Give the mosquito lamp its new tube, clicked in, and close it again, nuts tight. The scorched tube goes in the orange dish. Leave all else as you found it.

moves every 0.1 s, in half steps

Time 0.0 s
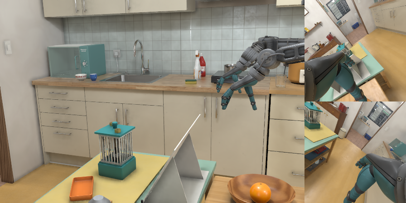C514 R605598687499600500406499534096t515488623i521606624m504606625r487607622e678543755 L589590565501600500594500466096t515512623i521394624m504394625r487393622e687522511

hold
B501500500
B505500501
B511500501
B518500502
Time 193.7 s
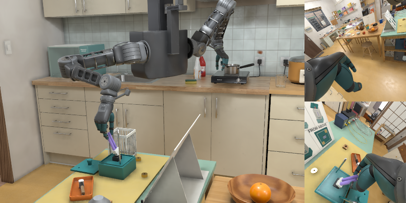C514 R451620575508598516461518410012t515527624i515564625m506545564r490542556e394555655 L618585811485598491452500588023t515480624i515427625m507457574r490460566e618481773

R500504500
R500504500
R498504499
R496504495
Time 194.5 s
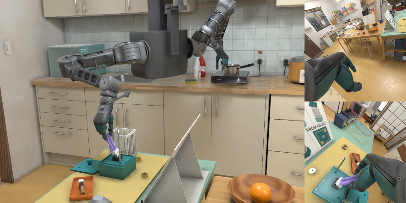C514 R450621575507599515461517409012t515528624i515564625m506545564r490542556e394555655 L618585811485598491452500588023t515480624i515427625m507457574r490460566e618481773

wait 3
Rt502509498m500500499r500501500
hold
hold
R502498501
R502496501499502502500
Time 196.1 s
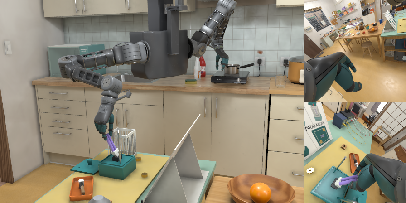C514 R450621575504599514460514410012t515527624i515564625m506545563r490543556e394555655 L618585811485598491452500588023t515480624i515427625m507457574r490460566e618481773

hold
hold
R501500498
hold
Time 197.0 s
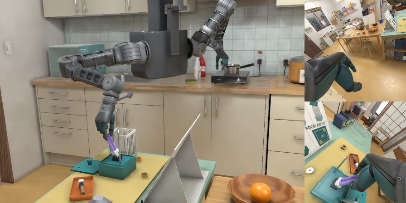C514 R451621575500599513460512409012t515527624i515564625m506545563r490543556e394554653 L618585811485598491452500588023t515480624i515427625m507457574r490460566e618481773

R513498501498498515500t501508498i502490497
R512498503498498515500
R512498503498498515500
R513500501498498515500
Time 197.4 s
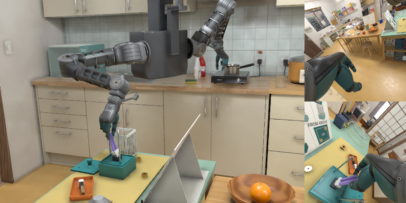C514 R453621576490599511461506408012t515527624i516563625m506545563r490543556e396552647 L618585811485598491452500588023t515480624i515427625m507457574r490460566e618481773

R513500501498498515500
R511500502498500511500
R511502502498500508500
R511502502498500508500
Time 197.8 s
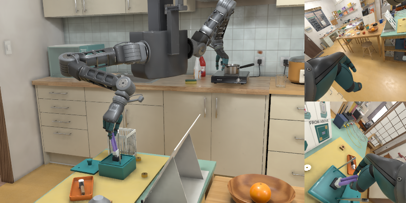C514 R455621576482598510461502408012t515527624i516563625m506545563r490543556e398550642 L618585811485598491452500588023t515480624i515427625m507457574r490460566e618481773

R512502500499500506500e508488479
R507500500498500503500e505490487
Re503496495
hold
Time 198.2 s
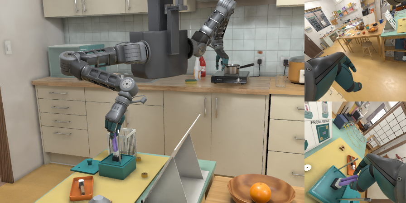C514 R456621576479597509461500408012t515527624i516563625m506545563r490543556e400549639 L618585811485598491452500588023t515480624i515427625m507457574r490460566e618481773

hold
hold
R500500500498500499500
R502502501495502497500
R504502500495504497500
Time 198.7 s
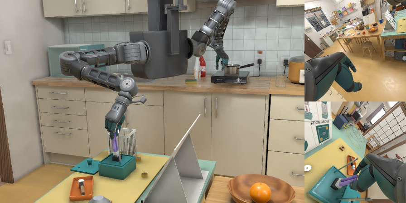C514 R457621576480598507461499408012t515527624i516563625m506545563r490543556e400549639 L618585811485598491452500588023t515480624i515427625m507457574r490460566e618481773

R504502500495504497500
R504502500494502494500
R501502503493500489500
R501502503491498488500
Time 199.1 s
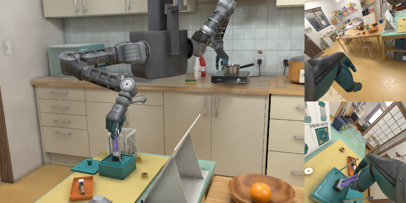C514 R458621576484599504459497409012t515527624i516563625m506545563r490543556e399549641 L618585811485598491452500588023t515480624i515427625m507457574r490460566e618481773

R499502502493500489500
R502502501
R501502498498500496500
R501500498
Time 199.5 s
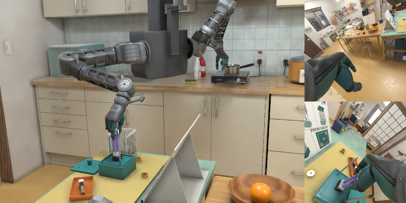C514 R458622576490599500459496409012t515527624i516563625m506545563r490543556e397550644 L618585811485598491452500588023t515480624i515427625m507457574r490460566e618481773

hold
hold
R500502500499500497500
R498504499500500493500
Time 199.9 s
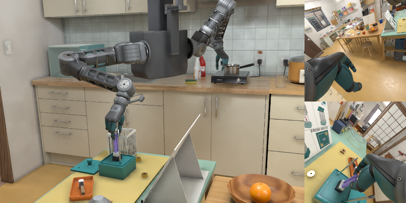C514 R458622576491600500459496409012t515527624i516563625m506545563r490543556e397550644 L618585811485598491452500588023t515480624i515427625m507457574r490460566e618481773

R498504499499500490500t502509498
R498504499499498490500
R500504500499498490500
R500504500501500491500
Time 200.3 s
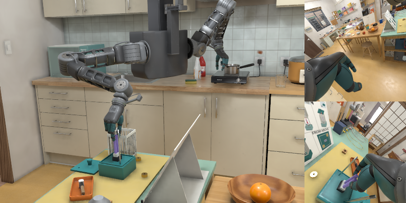C514 R458623576497600500460499408012t516527624i516563625m506545563r490543556e396550648 L618585811485598491452500588023t515480624i515427625m507457574r490460566e618481773

R500502500500500493500
hold
hold
hold
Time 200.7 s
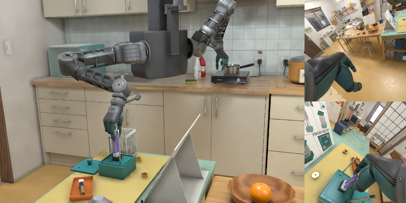C514 R458623576500600500460500408012t516527624i516563625m506545563r490543556e395550649 L618585811485598491452500588023t515480624i515427625m507457574r490460566e618481773

hold
Rt502516496i502485495m500500501
Rt503524493i504477491
Rt503525492i504477490
Ri503476490
Ri500476489m500500499
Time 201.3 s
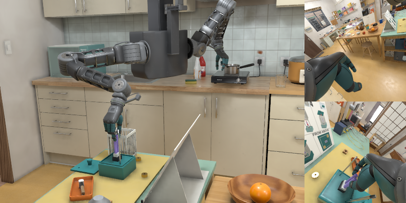C514 R458623576500600500460500408001t517534623i521555623m506545564r490543556e395550649 L618585811485598491452500588023t515480624i515427625m507457574r490460566e618481773

Rt501519493i498485494
R498504496t500516494
R496510495i498492497
R497512498t499492503i497509505m500499512r500497510
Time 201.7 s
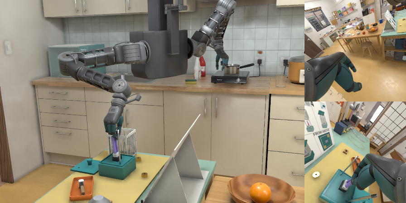C514 R459624576501600500460500408000t516539622i518548621m506545563r490543556e395550649 L618585811485598491452500588023t515480624i515427625m507457574r490460566e618481773

R497512498i498508505
R496512500i499505503
R496510500502500501500i500500501
R496508502i500498501
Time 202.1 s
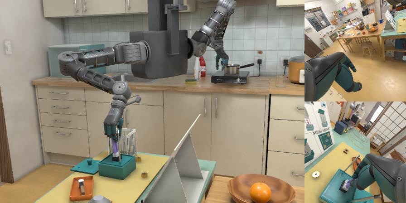C514 R459626576501600500460500408002t516531625i517552624m506544574r490540566e396550648 L618585811485598491452500588023t515480624i515427625m507457574r490460566e618481773

hold
R496504502t500512497i500496498m500500499
Rt501522493i502486493m500500497r500500497
Rt502530489i504479488
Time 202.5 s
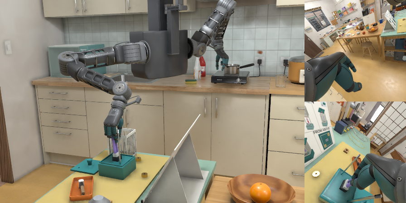C514 R459626576501600500460500408000t516536624i518546623m506544573r490540565e396550647 L618585811485598491452500588023t515480624i515427625m507457574r490460566e618481773

Rt502526490i504483491m500500497r500500497
Rm500500497r500500497
R498500499m500500497
Ri503482490m500500497r500500497
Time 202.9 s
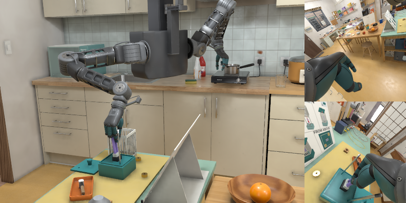C514 R459626576501600500460500408000t516537624i518546623m506544569r490540561e396550647 L618585811485598491452500588023t515480624i515427625m507457574r490460566e618481773

Ri504482490m500500497r500501497
Rm500500497
Rm500500497r500501498
Rt502523490i503483491
